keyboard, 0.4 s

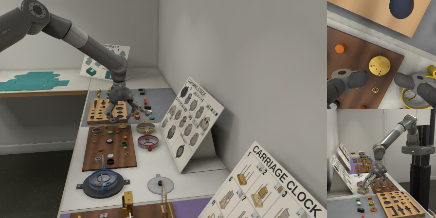R -193 561 1210, 4 100 2, 87 -5 50, 39, tips 0 -32 158, 30 124 157, 0 30 160, -30 124 157. Base. Camera 613, 1 38 92, 100 -2 0

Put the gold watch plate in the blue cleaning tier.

> f24 x1
